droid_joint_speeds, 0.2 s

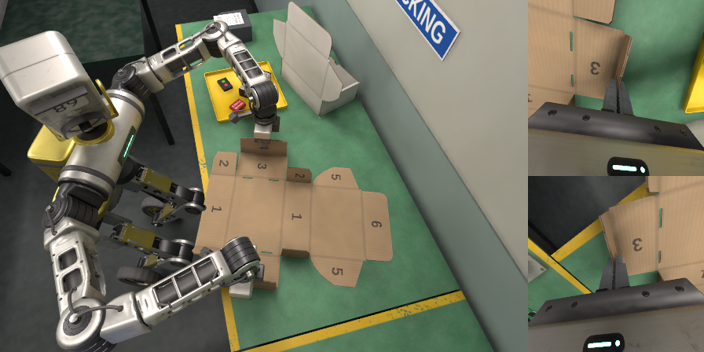R joints 116 52 -108 90 106 -93 35, 476 -291 68, 1 -1 -100, -2 100 -1, 2. L joints 108 33 -96 91 -75 94 -121, 468 134 68, 0 0 -100, -2 100 0, 2. Torso joints 221. Base. Camera 537 -459 881, -6 50 -86, 99 12 1

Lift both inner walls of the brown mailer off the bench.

[0.11, -0.21, 0.10, -0.10, 0.12, -0.21, 0.13, 1.00, 0.16, 0.01, 0.06, -0.06, 0.09, 0.24, -0.03, 1.00, 0.000, 0.000, 0.000, 0.00]
